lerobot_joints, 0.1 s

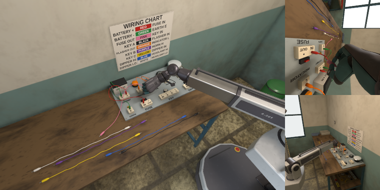R joints -35 93 219 46 -56 -120, 674 569 141, 61 41 -68, -56 83 0, 0, tips 18 37 104, 19 56 103, 7 33 70, -8 28 65, -17 31 57. Torso joints 550. Base. Camera 80 807 841, 61 -23 -76, -39 -92 -3
{"j1.pos": -34.8, "j2.pos": 93.2, "j3.pos": 219.3, "j4.pos": 46.1, "j5.pos": -55.8, "j6.pos": -120.0, "grip.pos": 0, "thumb_x.pos": 18.4, "thumb_y.pos": 37.1, "thumb_z.pos": 104.5, "index_x.pos": 19.3, "index_y.pos": 56.1, "index_z.pos": 102.6, "middle_x.pos": 6.8, "middle_y.pos": 32.7, "middle_z.pos": 70.0, "ring_x.pos": -8.2, "ring_y.pos": 28.5, "ring_z.pos": 64.6, "little_x.pos": -17.0, "little_y.pos": 31.2, "little_z.pos": 56.7, "t1.pos": 550.1, "forward.pos": 0.0, "left.pos": 0.0, "turn_left.pos": 0.0}

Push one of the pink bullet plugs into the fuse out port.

{"j1.pos": -34.8, "j2.pos": 93.5, "j3.pos": 219.9, "j4.pos": 45.9, "j5.pos": -56.0, "j6.pos": -119.7, "grip.pos": 0, "thumb_x.pos": 19.0, "thumb_y.pos": 42.8, "thumb_z.pos": 101.6, "index_x.pos": 20.1, "index_y.pos": 51.1, "index_z.pos": 99.8, "middle_x.pos": 6.8, "middle_y.pos": 32.4, "middle_z.pos": 70.1, "ring_x.pos": -8.7, "ring_y.pos": 28.6, "ring_z.pos": 62.9, "little_x.pos": -16.0, "little_y.pos": 30.9, "little_z.pos": 58.2, "t1.pos": 523.9, "forward.pos": 0.0, "left.pos": -0.1, "turn_left.pos": 0.0}
